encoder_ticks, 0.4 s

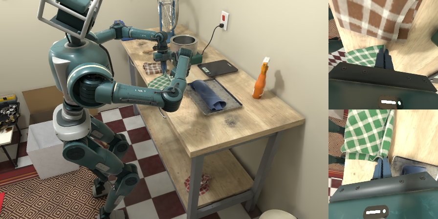R joints 77 22 -71 85 -92 83 -58, 505 -7 945, 0 38 -93, 89 43 17, 3. L joints 82 46 -83 93 -87 83 -43, 498 191 909, 0 -20 -98, 100 0 0, 2. Torso joints 360. Base. Camera 42 -1081 1647, 27 75 -61, 94 -34 -1
2930,2301,1236,3013,1004,2997,1393,3,2980,2571,1106,3107,1053,2996,1554,2,360,0,0,2048

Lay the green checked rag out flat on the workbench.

2928,2312,1238,3022,1004,2998,1488,4,2980,2571,1106,3107,1053,2996,1554,3,360,0,0,2048
